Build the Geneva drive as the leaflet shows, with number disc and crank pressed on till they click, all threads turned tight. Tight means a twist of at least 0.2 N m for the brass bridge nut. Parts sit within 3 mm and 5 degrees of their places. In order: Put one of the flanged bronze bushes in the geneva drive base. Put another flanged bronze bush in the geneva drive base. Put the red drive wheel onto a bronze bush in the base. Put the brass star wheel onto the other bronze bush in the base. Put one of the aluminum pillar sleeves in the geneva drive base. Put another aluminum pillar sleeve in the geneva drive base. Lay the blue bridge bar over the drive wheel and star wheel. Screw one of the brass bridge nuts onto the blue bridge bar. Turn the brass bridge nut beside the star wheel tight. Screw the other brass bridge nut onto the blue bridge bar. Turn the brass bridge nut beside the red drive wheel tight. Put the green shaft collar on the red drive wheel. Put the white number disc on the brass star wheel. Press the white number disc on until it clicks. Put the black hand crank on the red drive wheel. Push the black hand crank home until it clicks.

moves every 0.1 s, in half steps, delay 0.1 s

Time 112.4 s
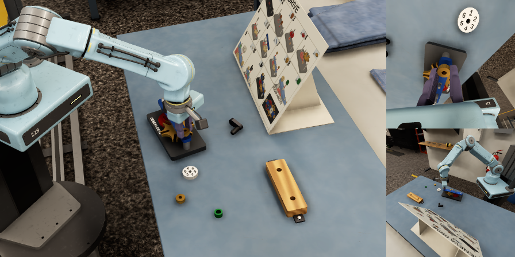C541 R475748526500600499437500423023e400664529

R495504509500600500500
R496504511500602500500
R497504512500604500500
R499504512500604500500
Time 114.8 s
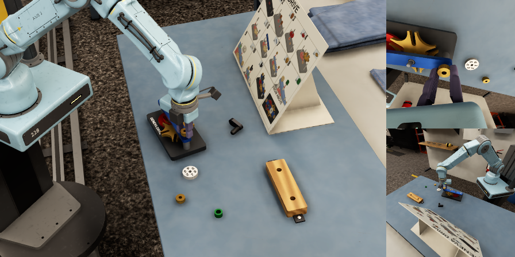C541 R479748525500600499563499422023e422658570

R489506500500614500500
R489508500500616500500
R488508503500616500500
R489508505499616498500
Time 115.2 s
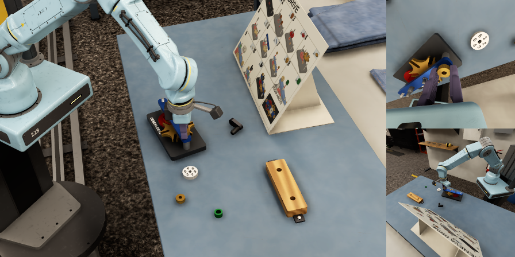C541 R476748525500600499483499402023e426660578

R492508506500604500500
R495508504500564500500
hold
R497506499500504500500
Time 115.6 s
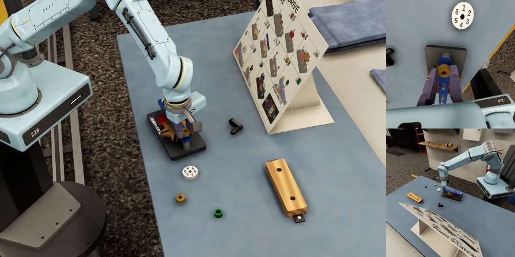C541 R475748526501600499423500436023e429663585

hold
hold
R500500500
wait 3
R500500500500500500510
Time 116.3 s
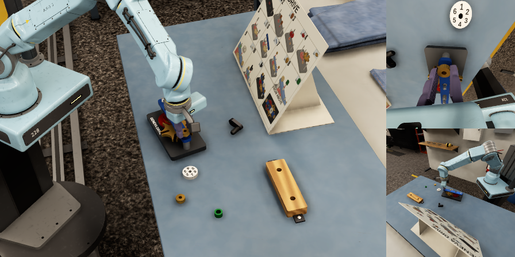C541 R475748526501600499422500437023e429663586

R500500500500500500509
hold
hold
R500500500500494500500
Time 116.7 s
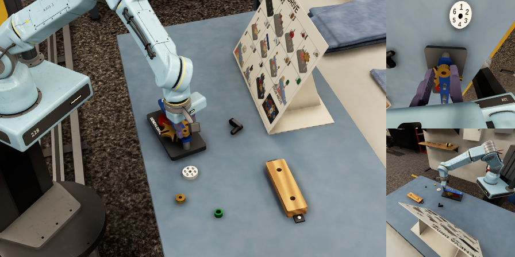C541 R475748526501600499422500437032e429663586

R501504493500456500500
R503506488500412500500
R508504488500390500500
R515500495500384500500
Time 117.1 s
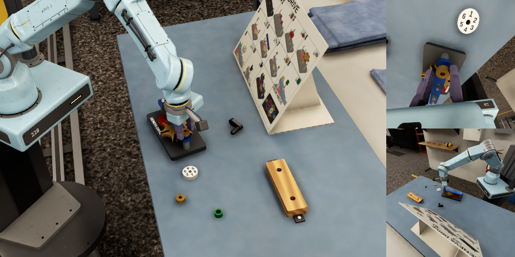C541 R475748525501600499447500415032e427662581

R517500499498384501500
R516500501500386500500
R513500505500386500500
R512498508500386500500
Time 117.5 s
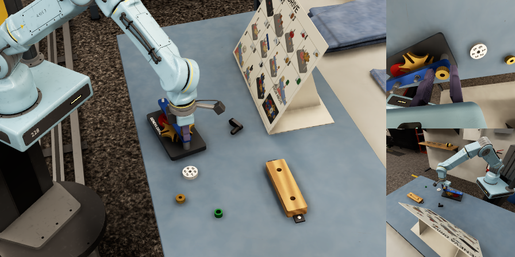C541 R478749524501600499531499405032e424659573

R512500512501386502500
R508500514498388501500
R505500515500386500500
R501498517500384500500
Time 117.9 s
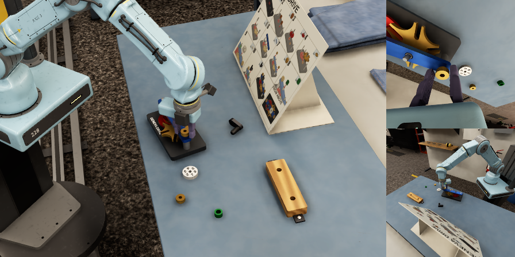C541 R481749526501600499593499463032e421658567

R498500514500384500500
R496502515500386500500
R493500514498388501500
R490500511498386501500
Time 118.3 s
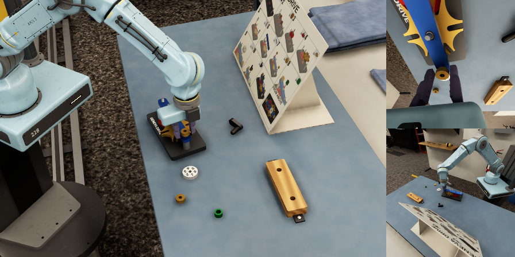C541 R480749530501600499588500548032e417656561

R486500508500386500500
R485500505500388500500
R484500503500388500500
R485500500500386500500
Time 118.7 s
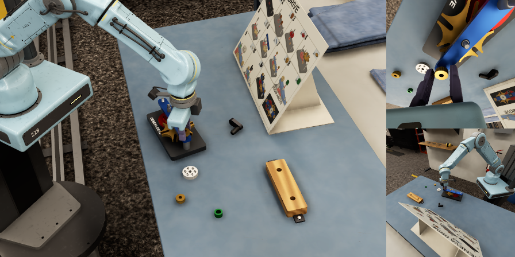C541 R478749532501600499519501598032e412654554

R485500496498386501500
R488500492498390501500
R490500492500394500500
R491500489501396502500
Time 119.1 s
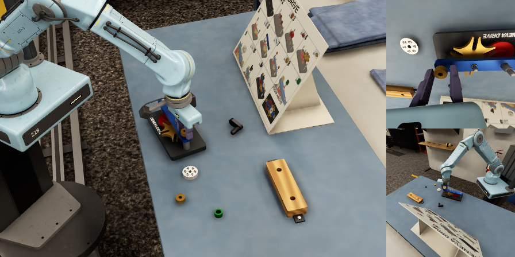C541 R475749531501600499438501578032e407654547

R494500487500396500500
R498500486500398500500
R497500484500396500500
R502500486500396500500
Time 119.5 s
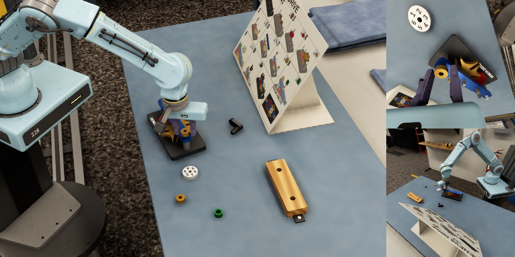C541 R473749528500600499401501512032e404656540

R505500487500398500500e489526461
R508500488500396500500e482544440
R508500488500402500500e478556431
R505500491500436500500e486542454
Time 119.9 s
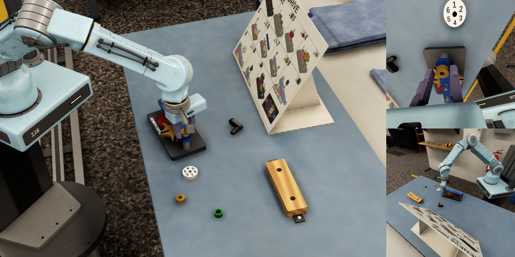C541 R474749526501600499422500438032e401662531

Re495516485
hold
R501500502
R501500502500500500500
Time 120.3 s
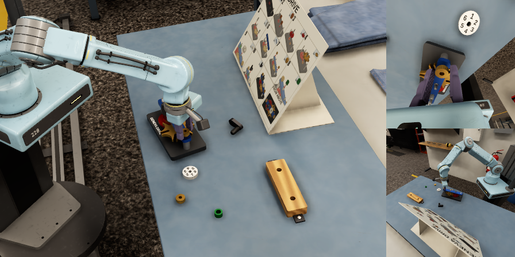C541 R475749525501600499442500418032e399667525

hold
R500500500
hold
R500500500500500500468
R501498502
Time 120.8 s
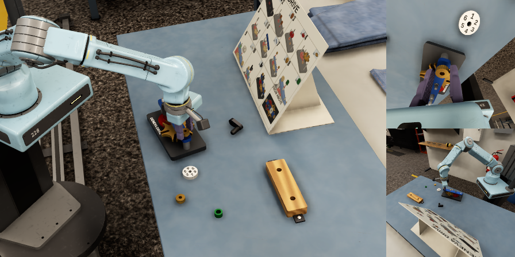C541 R475749525501600499442500418032e399667525

R502498505501500502500
hold
R500498500500508500500
R497500503500542500500e509472529
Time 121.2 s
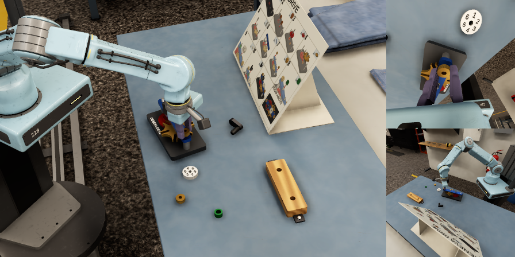C541 R475748526500600500442500419022e399667525

R494500505501580502500e519452557
R493500508500596500500e517458552
R495500509500602500500e509472535
R495500509500602500500e508482527
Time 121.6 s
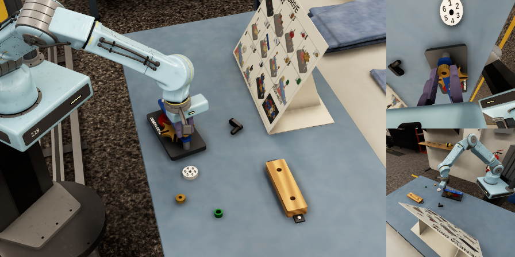C541 R474748527500600500407500464022e402660534

R496500511500604500500e511484528
R499500512501606502500e511486530
R500500511501604502500e513488529
R500500511499604503500e516490530
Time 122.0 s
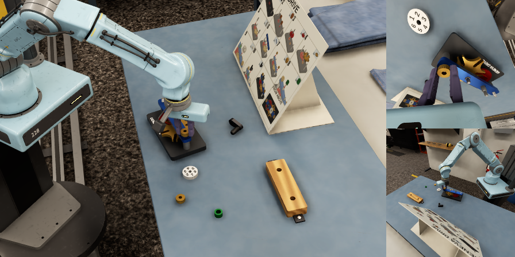C541 R475748529501600500409501540022e404657540

R502500510499608503500
R504500509501610502500
R505500506501610502500
R507500506501610502500
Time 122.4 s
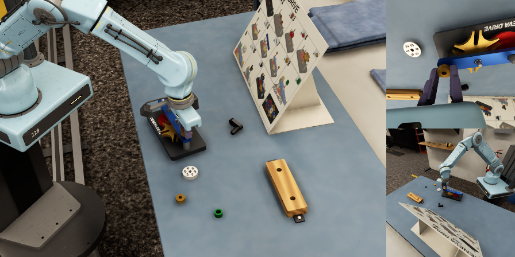C541 R477748530501600499467501595022e408655547

R506502504501612502500
R507502501501616502500
R506502499501614502500
R505502498501616502500
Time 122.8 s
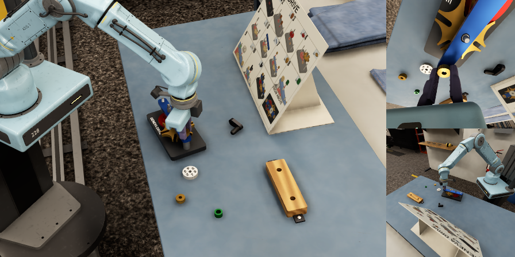C541 R479748530501600499550501587022e413655554

R505502496501616502500
R502502495501616502500
R501502493501618502500
R499502494501618502500
